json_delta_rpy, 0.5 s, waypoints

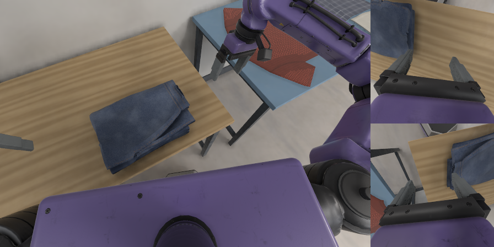R 449 -199 1035, -6 19 -98, -34 92 20, 94. L 260 429 1035, 7 -19 -98, -33 92 -20, 94. Base. Head -9 66. Camera 109 -9 1428, 40 -6 -91, -15 -99 0

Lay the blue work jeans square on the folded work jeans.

{"right": {"position": {"x": -2.7, "y": -5.5, "z": 6.9}, "rotation": {"roll": -0.5, "pitch": 0.5, "yaw": -0.3}}, "left": {"position": {"x": -2.6, "y": 5.2, "z": 6.7}, "rotation": {"roll": 0.1, "pitch": -0.1, "yaw": -0.1}}, "base": {"forward": 0.1, "left": 0.0, "turn_left": 0.0}}
